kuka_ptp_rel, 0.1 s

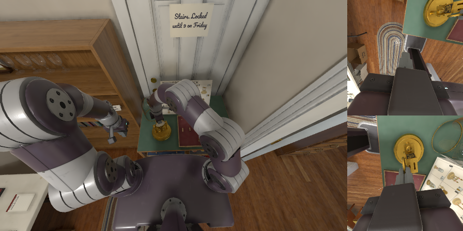R joints -38 32 34 75 -2 39 -69, 412 68 216, 0 -1 -100, 94 33 0, 5. L joints 18 -9 25 133 2 30 -19, 280 240 325, 1 0 -100, 0 -100 0, 0. Torso joints 917. Base. Camera 20 -23 901, 54 -1 -84, -3 -100 -1

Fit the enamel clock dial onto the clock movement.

R: PTP_REL {A1 0.05, A2 0.29, A3 0.04, A4 -0.17, A5 0.00, A6 -0.16, A7 -0.05}
R: GRIP(0.0)
L: GRIP(0.1)
